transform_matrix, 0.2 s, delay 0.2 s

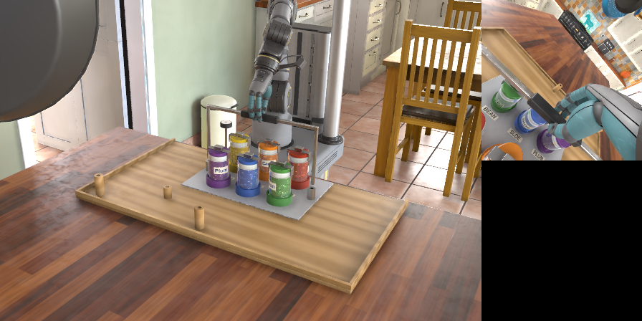R 395 135 210, 0 0 -100, 100 0 0, 12, tips 13 27 104, 21 51 105, 6 52 105. Base. Camera 1576 774 705, -78 -46 -42, -51 86 2
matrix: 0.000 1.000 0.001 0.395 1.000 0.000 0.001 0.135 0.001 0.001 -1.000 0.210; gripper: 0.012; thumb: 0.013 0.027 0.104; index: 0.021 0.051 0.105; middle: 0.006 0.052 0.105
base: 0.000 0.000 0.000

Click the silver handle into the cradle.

matrix: 0.017 1.000 0.001 0.396 1.000 -0.017 0.001 0.135 0.001 0.001 -1.000 0.205; gripper: 0.000; thumb: 0.015 0.043 0.099; index: 0.019 0.043 0.103; middle: 0.005 0.045 0.102
